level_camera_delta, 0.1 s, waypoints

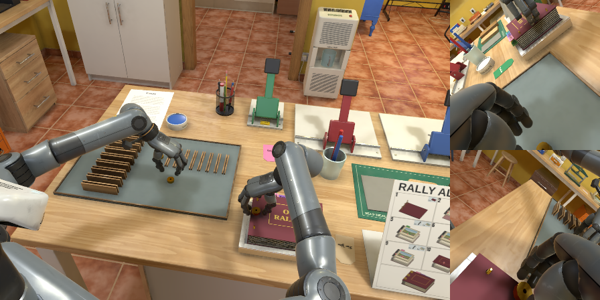R 112 777 635, 0 100 0, -99 0 16, 29, tips 17 24 123, 26 70 124, 6 69 125, -13 40 67. L -163 801 822, -2 100 1, -99 -2 11, 36, tips 16 -21 124, 26 -73 125, 6 -73 125, -13 -40 66. Base. Camera 870, 2 65 76, 100 -3 0

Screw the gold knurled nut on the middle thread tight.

R500499501500440500486t500506500i500493500m500490499r500500500 L500500499500500500501t500500500i500500500m500500500r500500500 B500500500
